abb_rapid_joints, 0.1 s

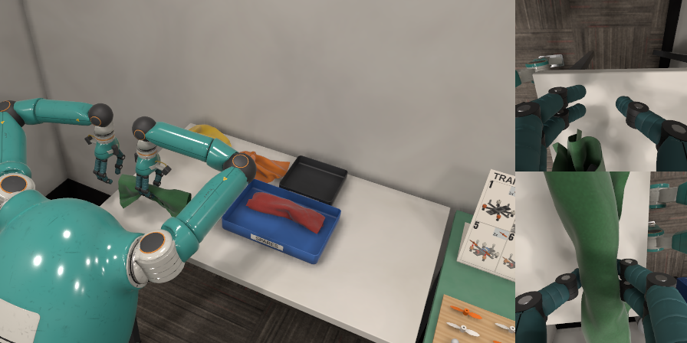R joints 129 45 -66 113 108 -97 -78, 387 -2 110, -3 0 -100, -100 6 3, 14, tips 0 -22 145, 12 9 146, -12 8 146. L joints 118 76 -63 126 -73 96 73, 416 171 91, 1 0 -100, 100 -9 1, 32, tips 0 25 146, 12 -24 147, -12 -24 147. Torso joints 320. Base. Camera -546 -745 1163, 71 29 -64, 42 -91 5
T_ROB_R: MoveAbsJ [128.7,45.1,-66.1,112.7,108.0,-97.4,-77.7], vmax, fine, tool0;
T_ROB_R: g_MoveTo 13.8;
T_ROB_R: Set_thumb [0.0,-22.2,144.9];
T_ROB_R: Set_index [11.5,9.0,146.1];
T_ROB_R: Set_middle [-11.5,8.3,145.7];
T_ROB_L: MoveAbsJ [118.0,76.1,-63.1,125.7,-73.5,96.0,73.5], vmax, fine, tool0;
T_ROB_L: g_MoveTo 31.7;
T_ROB_L: Set_thumb [0.0,24.7,145.6];
T_ROB_L: Set_index [11.5,-24.1,146.5];
T_ROB_L: Set_middle [-11.5,-24.1,146.7];
Set_torso [319.9];
Set_base [0.0,0.0,0.0];

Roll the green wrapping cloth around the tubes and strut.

T_ROB_R: g_MoveTo 0.0;
T_ROB_R: Set_thumb [0.0,-6.6,138.8];
T_ROB_R: Set_index [11.5,-3.8,140.3];
T_ROB_R: Set_middle [-11.5,-3.2,140.1];
T_ROB_L: g_MoveTo 31.9;
T_ROB_L: Set_thumb [0.0,24.8,145.5];
T_ROB_L: Set_index [11.5,-24.2,146.5];
T_ROB_L: Set_middle [-11.5,-24.3,146.7];
Set_base [0.0,-0.2,0.0];
